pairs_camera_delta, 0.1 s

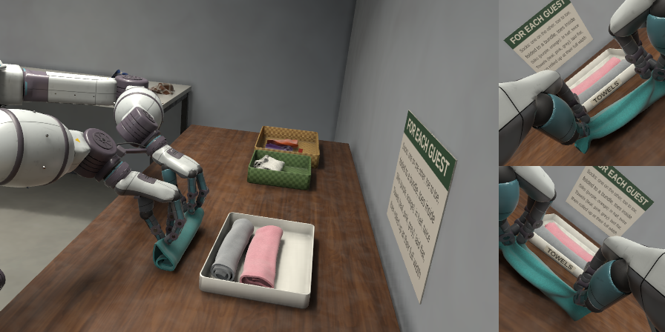R -190 158 1085, 16 94 29, 99 -15 -7, 0, tips 21 43 154, 29 62 154, 6 61 153. L -159 107 1238, 16 95 28, -93 6 36, 0, tips 22 -46 154, 30 -66 155, 6 -65 154. Base. Camera 1402, 9 -94 -33

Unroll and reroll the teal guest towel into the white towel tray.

R: position x=-15 y=+8 z=+5 rotation rx=-0.3 ry=+0.1 rz=-0.4 thumb thumb_x=+2 thumb_y=+18 thumb_z=-6 index index_x=+0 index_y=-9 index_z=-4 middle middle_x=+0 middle_y=-2 middle_z=-1 | L: position x=-16 y=+8 z=+5 rotation rx=+0.1 ry=+0.0 rz=+0.1 grip=+1 thumb thumb_x=+1 thumb_y=-16 thumb_z=-5 index index_x=-1 index_y=+12 index_z=-5 middle middle_x=+0 middle_y=+3 middle_z=-1 | base forward=+0 left=+0 turn_left=+0.0
